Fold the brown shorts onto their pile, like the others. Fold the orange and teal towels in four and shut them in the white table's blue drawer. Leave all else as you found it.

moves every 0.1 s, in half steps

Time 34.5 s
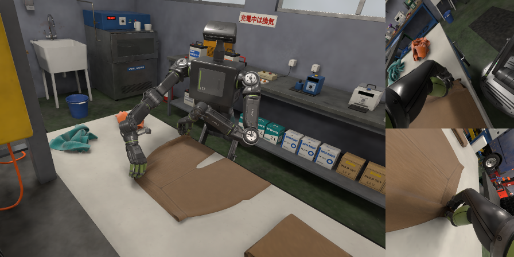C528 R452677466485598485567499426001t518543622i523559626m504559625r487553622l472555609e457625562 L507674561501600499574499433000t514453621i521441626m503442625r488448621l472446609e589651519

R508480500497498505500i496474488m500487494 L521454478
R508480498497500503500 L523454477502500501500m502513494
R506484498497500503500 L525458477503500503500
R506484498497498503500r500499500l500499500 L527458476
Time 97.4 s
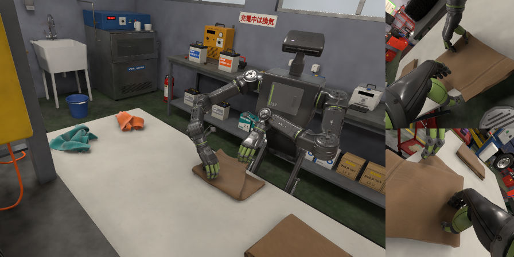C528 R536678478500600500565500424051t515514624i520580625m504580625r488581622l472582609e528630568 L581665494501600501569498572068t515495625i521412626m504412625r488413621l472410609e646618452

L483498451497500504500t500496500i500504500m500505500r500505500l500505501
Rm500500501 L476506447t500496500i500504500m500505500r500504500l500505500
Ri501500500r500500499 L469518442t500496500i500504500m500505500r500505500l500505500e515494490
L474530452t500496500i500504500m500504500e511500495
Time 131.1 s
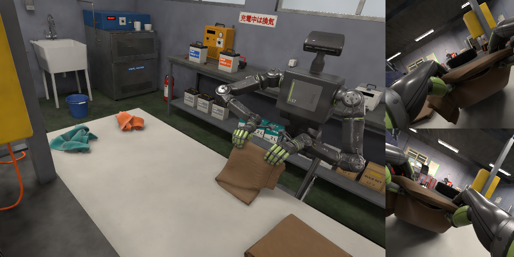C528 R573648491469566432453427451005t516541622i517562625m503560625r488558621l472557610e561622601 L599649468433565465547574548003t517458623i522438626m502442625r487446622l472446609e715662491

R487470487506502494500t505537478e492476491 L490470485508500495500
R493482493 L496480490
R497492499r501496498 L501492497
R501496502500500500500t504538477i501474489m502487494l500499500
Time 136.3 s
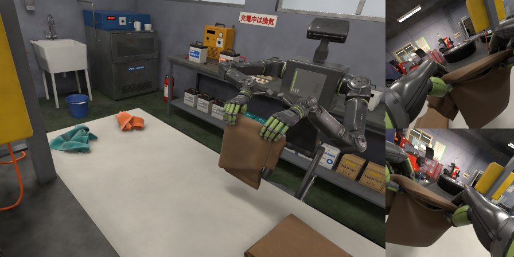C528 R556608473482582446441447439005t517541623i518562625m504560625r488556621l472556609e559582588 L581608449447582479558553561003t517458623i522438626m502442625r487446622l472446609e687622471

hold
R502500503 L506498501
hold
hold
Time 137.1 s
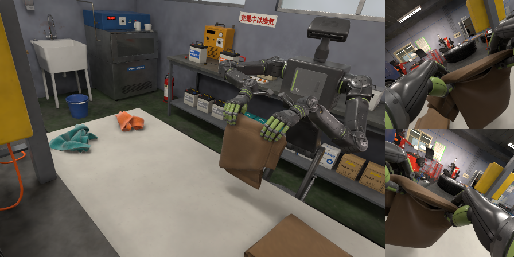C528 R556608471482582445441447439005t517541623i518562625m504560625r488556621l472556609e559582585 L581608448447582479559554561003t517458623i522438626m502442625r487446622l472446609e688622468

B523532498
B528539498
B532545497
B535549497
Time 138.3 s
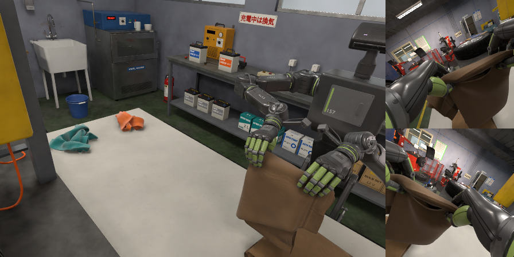C528 R566608402481582447440447440005t517541623i518562625m504560625r488556621l472556609e572582519 L591609378446582481560553560003t517458623i522438626m502442625r487446622l472446609e698622398

B512517498
B505507499
hold
hold
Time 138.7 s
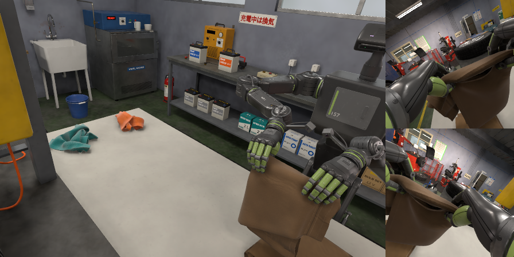C528 R567608398481582447440447440005t517541623i518562625m504560625r488556621l472556609e572581514 L591609373446582481560553560003t517458624i522438626m502442625r487446622l472446609e698622393

hold
hold
hold
hold
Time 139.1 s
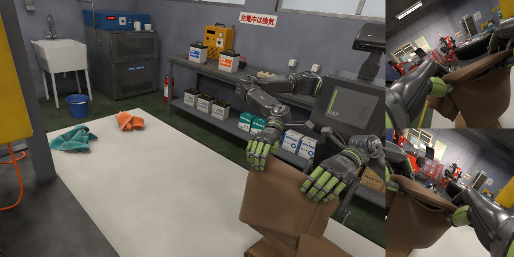C528 R566608399481582446440447440005t517541623i518562625m504560625r488556621l472556609e573582514 L591609374446582481560553559003t517458623i522438626m502442625r487446622l472446609e698622393

hold
R502496506
hold
R501498502 L502496503
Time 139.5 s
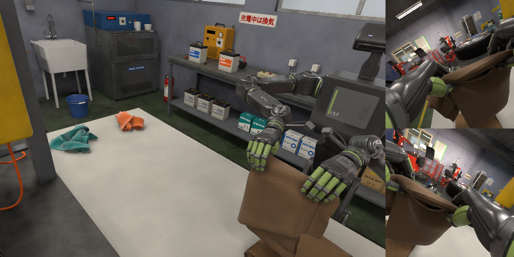C528 R566608398481582446440447440005t517541623i518562625m504560625r488556621l472556609e573582514 L591609374446582481560553559003t517458624i522438626m502442625r487446622l472446609e698622393

hold
hold
R504496502
L503496501
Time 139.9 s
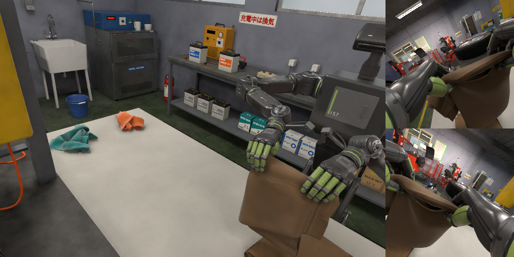C528 R566608398481582447440447440005t517541623i518562625m504560625r488556621l472556609e573582513 L591609374447582481560553559003t517458623i522439626m502442625r487446622l472446609e698622393

R502496503
hold
hold
hold
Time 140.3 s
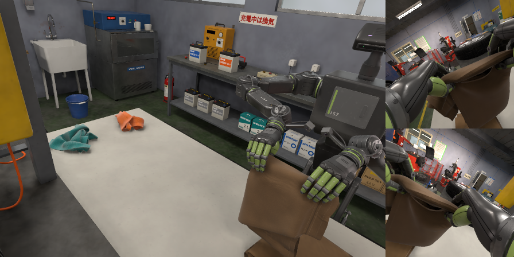C528 R566608398481582447440447440005t517541623i518562625m504560625r488556621l472556609e573582514 L591609374446582481560553559003t517458624i522439626m502442625r487446622l472446609e698622393

hold
hold
hold
hold
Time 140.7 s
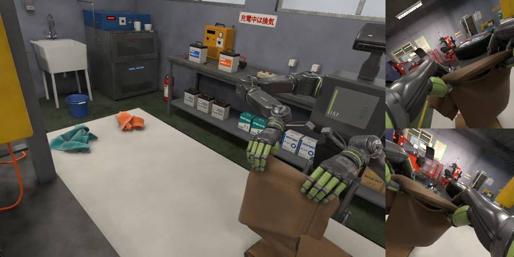C528 R566608398481582447440447440005t517541623i518562625m504560625r488556621l472556609e573582514 L591609374446582481560553559003t517458624i522439626m502442625r487446622l472446609e698622393

hold
hold
hold
hold
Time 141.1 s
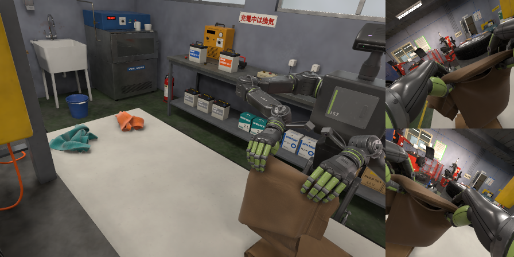C528 R566608398481582447440447440005t517541623i518562625m504560625r488556621l472556609e573582514 L591609374446582481560553559003t517458624i522439626m502442625r487446622l472446609e698622393

hold
hold
hold
hold
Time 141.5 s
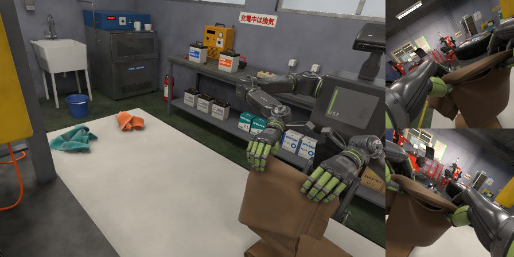C528 R566608398481582447440447440005t517541623i518562625m504560625r488556621l472556609e573582514 L591609374446582481560553559003t517458624i522439626m502442625r487446622l472446609e698622393

hold
R505496487 L504496485
R508496468 L505496465500502500500
R511498452500502500500 L509496448
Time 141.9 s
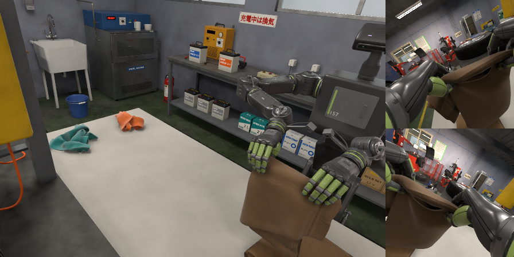C528 R567608395481582447440447440005t517541623i518562625m504559625r488556621l472556609e574582510 L591608370447582481561553559003t517458624i522439626m502442625r487446622l472446609e699621392

R511498444500504500500 L510498440500502500500
R511498442500504500500 L510496436501504502500
R511498442500504500500e528496438 L505494436
R509496448 L506494441500502500500
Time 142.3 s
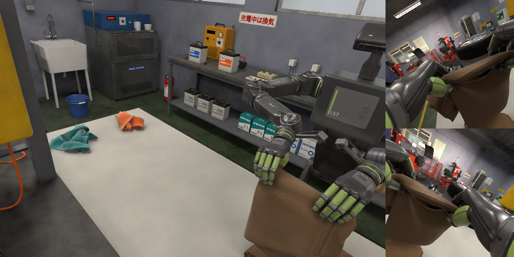C528 R568609383480582447438447442005t517541623i518562625m504560625r488556621l472556609e579582497 L592609358446582483562553558003t517458624i522439626m502442625r487446622l472446609e702616389

R505494453498504501500 L503496447498504501500
R503498457 L500498454
R500498464500504500500 L499494460500502500500
R497496471500504500500 L497494466500504500500
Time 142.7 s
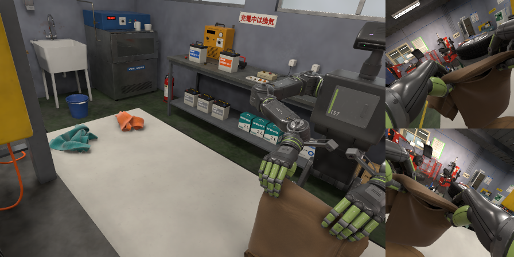C528 R569609371478583448437447443005t517541623i518562625m504560625r488556621l472556609e584582487 L592609345446582484563553556003t517458624i522439626m502442625r487446622l472446609e702612386

R495496475498504501500 L495496472
R489500481498504501500 L493500478500502500500
R487508487500504500500 L488508486
R488526493 L490526492
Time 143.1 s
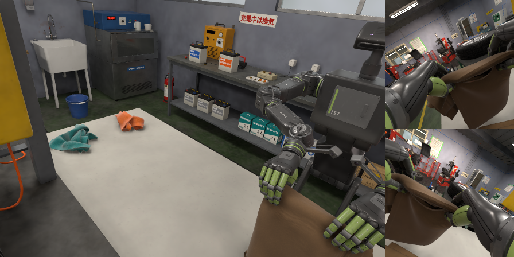C528 R567609365476582448436447445005t517541623i518562625m504560625r488556621l472556609e589583481 L590610339445582485565553555003t517458624i522439626m502442625r487446622l472446609e699609386

R494544502 L494542499
R506546513498500501500e499524503 L507544510498500501500
R519538521 L519538518
R529532529498502501500 L531532528499500503500
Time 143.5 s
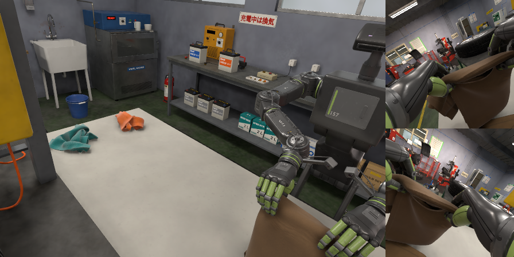C528 R568620367476582448436446445005t517541623i518562625m504560625r488556621l472556609e588588482 L590620340445582485565553555003t517458624i522439626m502442625r487446622l472446609e702615387

R534530533 L536528531
R531532532497500502500 L535534530497500502500
R530534530495500503500 L531534528495500503500
R527534530496500505500 L528534527496500505500
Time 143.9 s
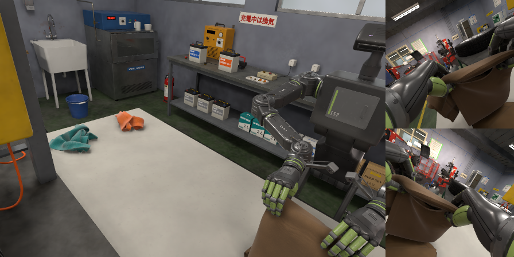C528 R575627373474580446437444447005t517541623i518562625m504560625r488556621l472556609e587594487 L598628346443580483563556553003t517458624i522439626m502442625r487446622l472446609e711624390

R528534527498500504500e499524513 L529534529498500504500
R528534527495500503500e499522510 L531534528498500504500
R531534528495500503500 L531532528496500505500
R532532529496500505500 L531532528496500505500
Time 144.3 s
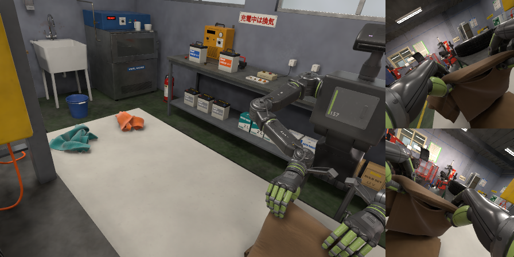C528 R581635378472578444439440448005t517541623i518562625m504560625r488556621l472556609e586600490 L604636352440578481561560552003t517458623i522439626m502442625r487446622l472446609e719632395

R529530529496500505500 L529532526496500505500
R525530527 L527530525495500503500
R524528525497502502500 L526526524495500503500
R521522520497502502500 L521522520
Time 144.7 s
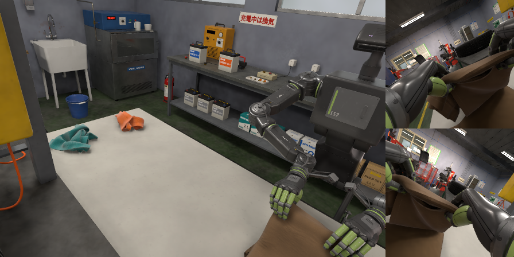C528 R588642383469575442441437450005t517541623i518562625m504560625r488556621l472556609e587607492 L610643357438575478559563550003t517458623i522438626m502442625r487446622l472446609e726638401

R516514516498500504500 L514516514499500503500
R509506511 L508506509
hold
hold
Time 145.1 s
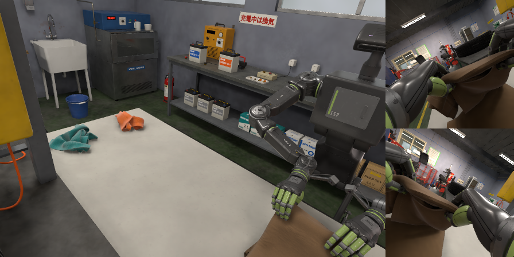C528 R590645385468574441442435450005t517541623i518562625m504560625r488556621l472556609e588609493 L612645358437574478558564550003t517458623i522438626m502442625r487446622l472446609e728640403

hold
hold
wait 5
R501498504 L502498503498500501500
R506504508497500502500e502500499 L507504507497500502500
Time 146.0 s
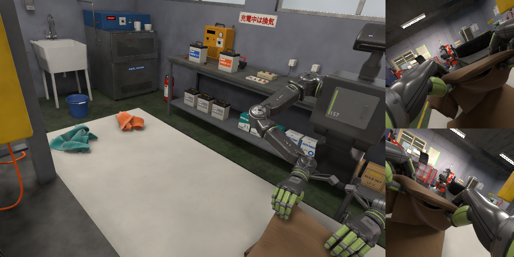C528 R590645385468574441442436450005t517541623i518562625m504560625r488556621l472556609e588609493 L612645358437574478558564550003t517458623i522438626m502442625r487446622l472446609e728640403

R512510514495500503500 L512510514495500503500
R519516521494502506500 L521516520493500507500
R524522525493502507500 L524520525492500510500
R528524527489500509500 L528526527492500510500
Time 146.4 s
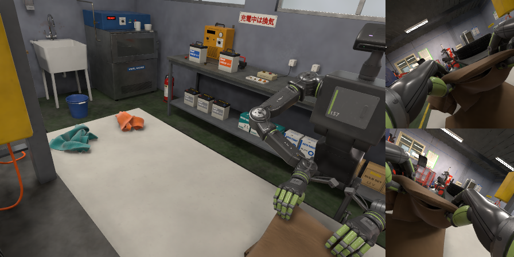C528 R593649388464570439445431453005t517541623i518562625m504560625r488556621l472556609e589612494 L616649362433570475555569547003t518458623i522438626m502442625r487446622l472446609e733644410

R529526529489500509500 L529528526489502509500
R530528530491500511500e515528504 L531528528489502509500
R531526528491502511500e516524502 L531528528491500511500
R532526529489502509500 L531528528491500511500t504461475
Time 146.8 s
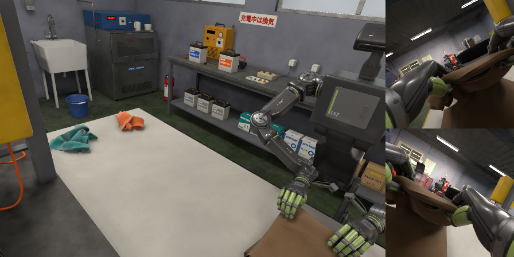C528 R599655393459563434451424458005t517542622i517563626m504560626r488556621l472556609e592619496 L622655367428562471549577541003t518458623i522438626m502442625r487446622l472446609e738649421

R532528529489500509500 L531528528489500512500
R532526529489500512500 L531528528489500512500
R532526529489500512500 L532528529489500512500
R531524528491500511500 L529524526491500511500
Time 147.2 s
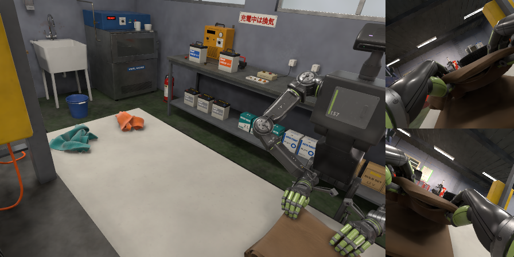C528 R606661399454553429458417465004t517542622i517563626m504560626r488556621l472556609e597626497 L629661373422553466542584534003t518457623i522438626m502442625r487446622l472446609e742653433

R527520525489500509500e521520498 L526522524492500510500
R522516522491500508500 L521518520494500509500
R516510516494500506500 L517514515494500506500
R508506509 L508504509
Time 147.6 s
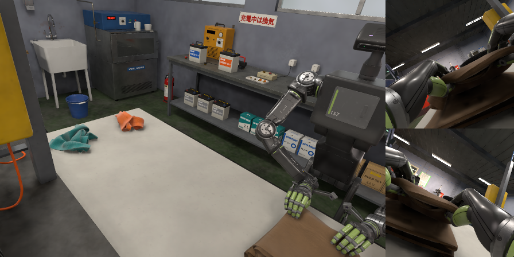C528 R611665403451546426463412469004t517542622i517563626m504560626r488556621l472556609e600630497 L633666377419546464537588530003t518457623i522438626m502442626r487446622l472446609e744654440

R503500505498502501500 L503498505
hold
L501498502
hold
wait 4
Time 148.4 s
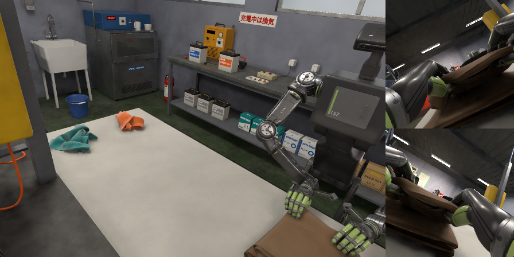C528 R611665403450546426464412470004t517542622i517563626m504560626r488556621l472556609e601630497 L634666377419546464537588530003t518457623i522438626m502442626r487446622l472446609e744654441

hold
hold
R502508503 L502506503
R503518505502500499500 L504516507503498501500
R504522507502500496500 L504522507504498499500
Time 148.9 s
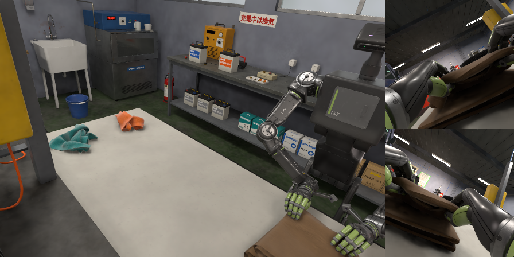C528 R612668404450547427463412469004t517542622i517563626m504560626r488556621l472556609e602631497 L634669377419546464536588531003t518457623i522438626m502442626r487446622l472446609e744654442

R506520508502500496500t504534480i502474490m501487494 L504520507503498498500t504462476
R503512505t503529485i503477492m501489495r500497499 L503514505t502471484i498523491m502511495r500501500l500499500
R502504503502500499500t500527486i498479492m500490495 Lt499491496i499511496m502504498r500497500l500494500
Rt496521491i494484494m500492497r500498499l500501500 Lt497507501i499503499m501499500r500495499
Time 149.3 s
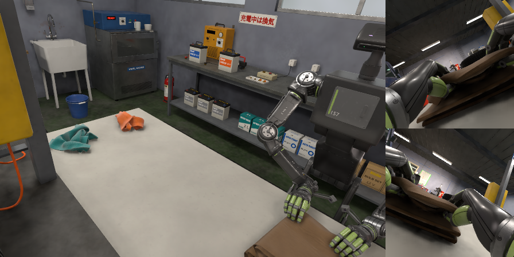C528 R612671404451549427462413468005t520541623i523562626m504560626r488556621l472556609e603632498 L635672378420548464537587532005t518459623i522438626m504441626r487443622l472443609e743655443

Rt495505498i496491497m500496498r500502500l500504500 Lt497508501r500495499l500494500
Rt495495501i499496499m501499500r500504500l500505500 Lt497507501i499502499m501500499
Rt495494501i499497499m500500499l500504500 Lt498504500i499502499
Rt496496500r500502500
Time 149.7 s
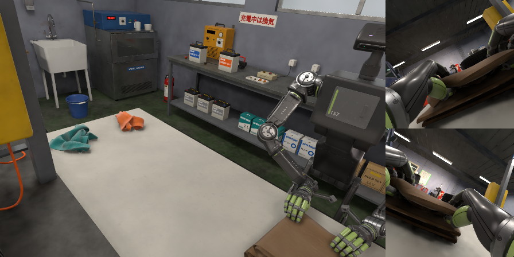C528 R612671404451549427462414468012t516533625i521561626m504560625r488560621l472561609e603633498 L635671378420548464537587532013t515468624i521441625m504440625r487440622l472438609e743655443

Rt497496500i499501499m500502499r500504500l500504500 Lt499504500i500497500m500497500r500497500l500496500
Rt498497500m500503500r500503500
Rt498493500i500505499m500506500r500505500l500506500 L501498502502500499500t499506500i500494500m499495500r500495500l500494500
R501496504501498497500i500505500m500504500 L502496503502500496500t500505500
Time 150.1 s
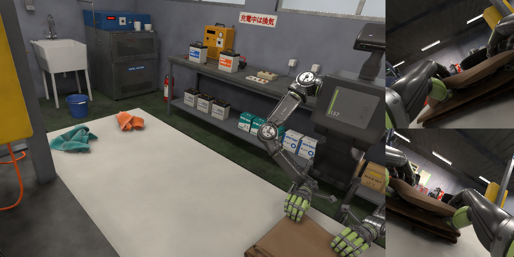C528 R612671404452549427461414468020t514530624i521564625m504565625r488565621l472567610e603632498 L635671378420548464538587533021t514472624i521436625m504436625r487435622l472433610e743655443

R503494505502498496500t499492500i500505500m500503500r500504500l500504500 L504494507502500496500t500506499i500496500m500496500r500496500l500496500
R506494508505500497500t499492500 L507494510502500496500
R512496511505500497500 L511496512502500496500t500504500
R519498518502500496500e499500503 L519498518502500496500m500499500
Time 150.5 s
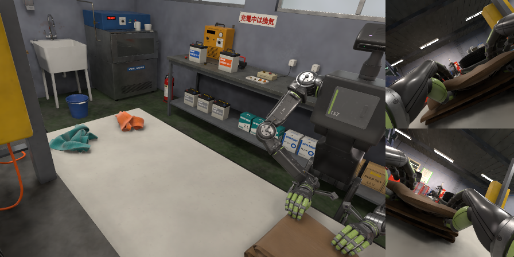C528 R614670406453552429459416465027t514526624i521568625m504567625r488568621l472569610e602632499 L637671380422551465540585535028t514476623i521433625m504433625r487432622l472430609e746654443

R527500525t500495501m500501500r500501500l500501500e502504503 L526498524503500498500t501501501m500501500r500504500l500504500
R531500528501500497500t501502500i500499500m500499500r500495500l500496500 L529498526503500498500t501494499i500503499r500506500l500506500
R532500529502500496500t501506499i500497499m500498499 L531498528502500496500t501491498i500505499m500503499
R531496528504500495500t501504500i500499500m500499500r500498500l500498500 L529496526502502496500t501494499i500502499m500501499r500501500l500501500
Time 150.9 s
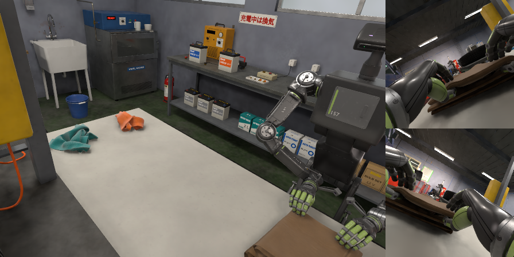C528 R621670412455555429457417464022t515529623i521566624m504566625r488564622l472566610e602634501 L643671385423554466542583537019t515470623i521437624m504435625r487438622l472435610e753652448

R528494524504500495500t500498500i500502500m500502500r500504500l500504500 L527496525502502496500t500503501i500496501m500497500r500494500l500494500
R526494524504500495500t500493501i500505501m500505500r500507500l501507500 L527494525504500495500t499508502i500493501m500494501r500491500l500492500
R526492524504500495500t500492501i500506501m500506500r500507500l501507500e507516522 L527490525504500495500t499509501i500492501m500493501r500491500l500492500
R524488522506500494500r500505500e506516523 L524490525506500494500
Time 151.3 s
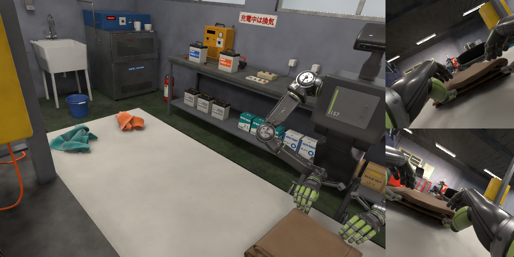C528 R627669417457559432453421461034t515523624i521572625m504572625r488571622l473574610e603636504 L649670390425558468546580539034t515477624i521429625m504428625r487428622l472427610e760650451

R523486523506500494500t500495500i500504500m500504500r500505500l500505500e502508513 L522488522506500494500t500505500i500495500m500496500r500496500l500495500
R521482520506500494500 L521484520507500493500i500497500
R519480518506500491500t500496500i500504500m500504500r500504500l500504500 L519480518509500492500t501504500i500496500m500496500r500496500l500496500
R517476518508500490500 L519476518508500490500
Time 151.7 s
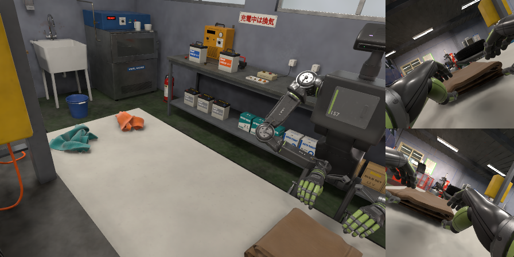C528 R632666421461565435449426457043t515518624i521576625m504576625r487576622l473578610e603637506 L654667394429565472550574544043t515482624i521424625m504424625r487424622l472422610e766646453

R516472516509500492500t500496500i500504500m500504500r500504500l500503500 L517472518506500491500t500504500i500496500m500496500r500496500l500496500
R514470514507500493500 L516470516506500491500
R513472513506500491500t500497500i500502500m500502500l500503500 L513470513507500493500t500503500m500498500r500497500l500497500
R511476509504500492500r500501500 L509474511506500494500i500499500
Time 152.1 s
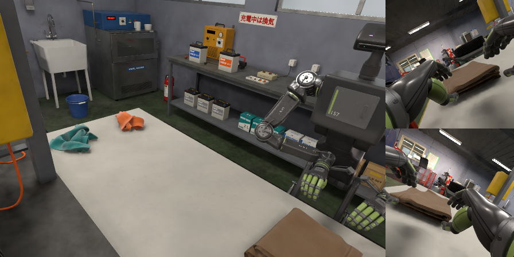C528 R635660424465571438444432453049t515515624i521579625m504579625r487580622l473582610e603637507 L658661397433570475555569547050t515485624i521421625m504421625r487420622l472418610e772643451

R507480507504500495500e496494493 L506480508504500495500m500499500
R503488505
L499496503
R498498501
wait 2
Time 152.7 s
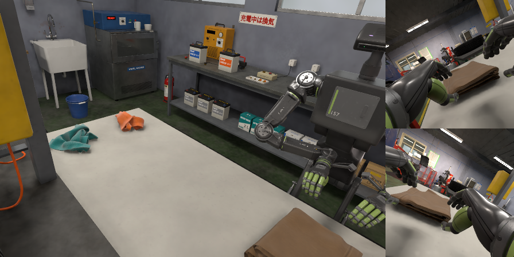C528 R636658424466572439443433452050t515514624i521579625m504579625r487580622l473582610e602636506 L658659398434572476556567548051t515486624i521421625m504420625r487420622l472417610e773642451

hold
R498498501 L498498501
R497498502
L498498501
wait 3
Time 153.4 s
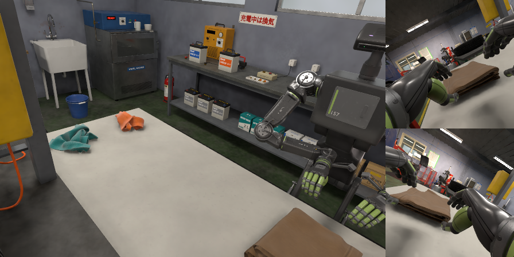C528 R636658424466572439443433452050t515514624i521579625m504579625r487580622l473582610e602636506 L658659398434572476556567548051t515486624i521421625m504420625r487420622l472417610e773642450

B500498500
B500493500
B501488500
R496498505 B501483500
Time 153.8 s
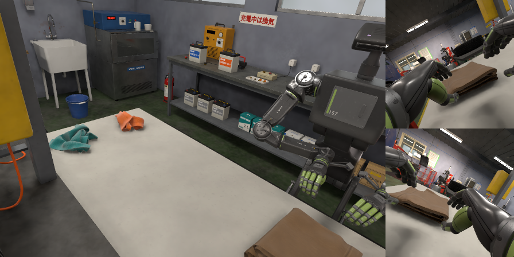C528 R633658427466572439443433452050t515514624i521579625m504579625r487580622l473582610e600636508 L656659400434572476556567548051t515486624i521421625m504420625r487420622l472417610e771642452

B501478499
B501473499
B501469499
B502465499
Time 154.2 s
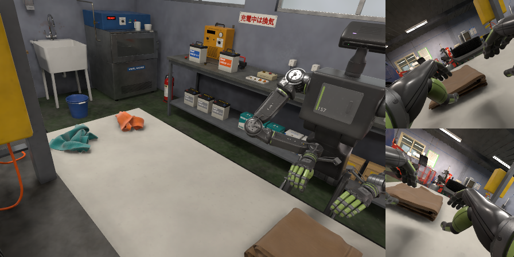C528 R624658436466572440443433452050t515514624i521579625m504579625r487580622l473582610e591636517 L646659409434572476556567548051t515486624i521421625m504420625r487420622l472417610e762642460

B502460499
B502456499
B502453499
B502449499
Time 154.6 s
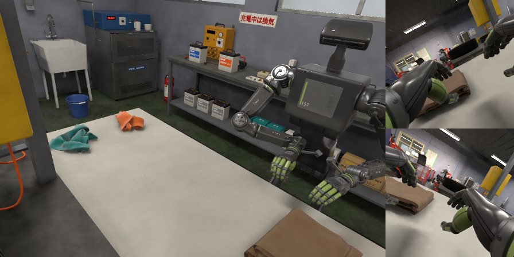C528 R609658450466572440443433452050t515514624i521579625m504579625r487580622l473582610e578636530 L631659423434572477556567548051t515486624i521421625m504420625r487420622l472417610e748642473

B502446499
B502443499
B503440498
B503437498
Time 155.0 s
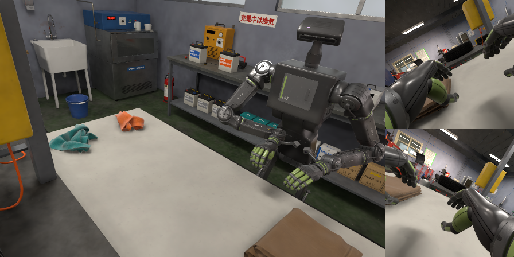C528 R590658468466572440443433453050t515514624i521579625m504579625r487580622l473582610e559636548 L612659441434572477556567548051t515486624i521421625m504420625r487420622l472417610e730642490

B503435498
B503433499
B503432499
B503430498
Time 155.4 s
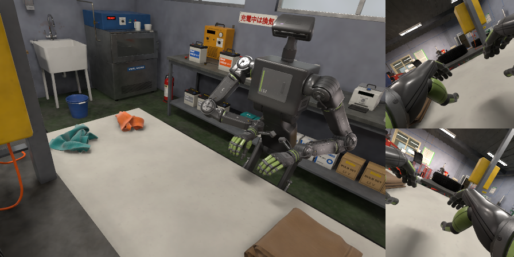C528 R571658486466572440443433453050t515514624i521579625m504579625r487580622l473582610e538636568 L593659459434572477557567548051t515486624i521421625m504420625r487420622l472417610e709642510

B503429498
B503429498
B503428498
B503428498
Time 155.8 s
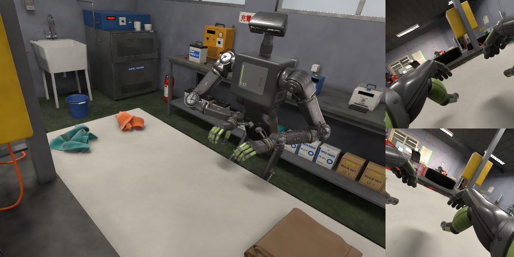C528 R545658511465572440442433453050t515514624i521579625m504579625r487580622l473582610e516636591 L567659484434572478557567547051t515486624i521421625m504420625r487420622l472417610e686642532

B503429499
B503430499
B503430498
B503432498
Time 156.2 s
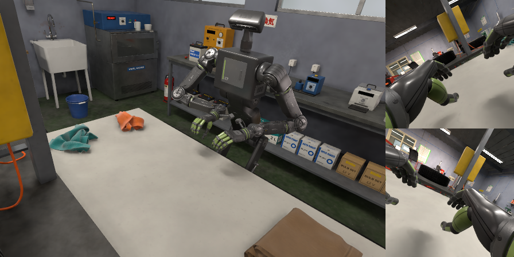C528 R525658531465572440442433453050t515514624i521579625m504579625r487580622l473582610e493636614 L547659504434572478557567547051t515486624i521421625m504420625r487420622l472417610e663642553

B503434498
B503436498
B503438499
B503441499
